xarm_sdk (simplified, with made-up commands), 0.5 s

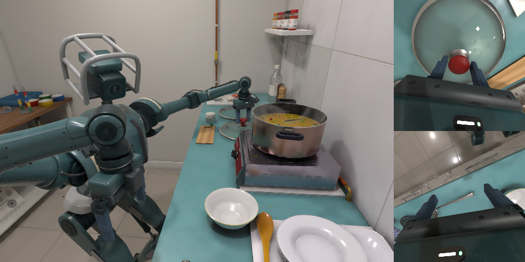R 325 -347 1046, 0 0 -100, 0 100 0, 110. L 447 559 922, 0 -1 -100, -75 -66 1, 53. Base. Camera 603 -660 1411, -30 86 -41, 95 32 -3
right.set_servo_cartesian([324.7, -347.3, 1045.9, 180.0, 0.0, -180.0])
right.set_gripper_position(850)
left.set_servo_cartesian([446.6, 559.4, 922.4, 179.6, -0.4, -48.7])
left.set_gripper_position(407)
base.move(0.0, 0.0, 0.0)

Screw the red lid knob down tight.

right.set_servo_cartesian([324.9, -347.3, 1046.1, 180.0, 0.0, -180.0])
left.set_servo_cartesian([446.4, 559.1, 922.8, 179.7, -0.2, -31.3])
left.set_gripper_position(88)
